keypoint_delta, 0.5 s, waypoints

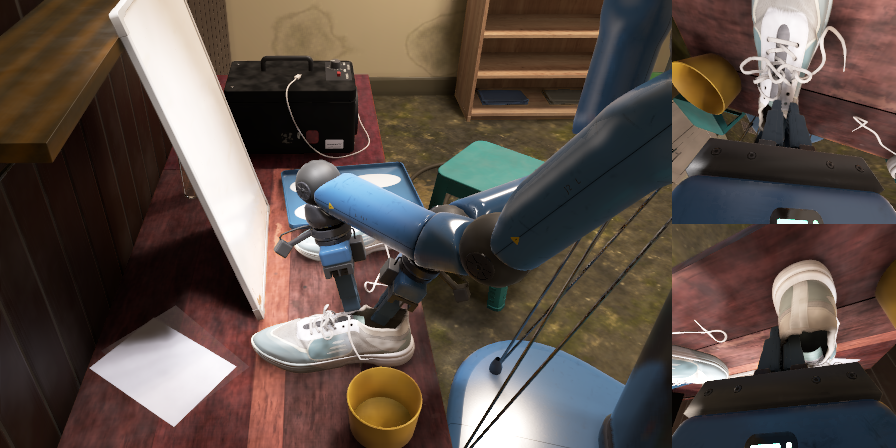R 89 767 758, -42 91 4, -13 -1 -99, 8. L 34 727 750, 26 93 -27, 4 26 96, 10. Base. Camera 825, 1 60 80, 100 -1 0

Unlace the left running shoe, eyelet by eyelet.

R500504501500499493502500509 L463522506516492485515488486 B500500500
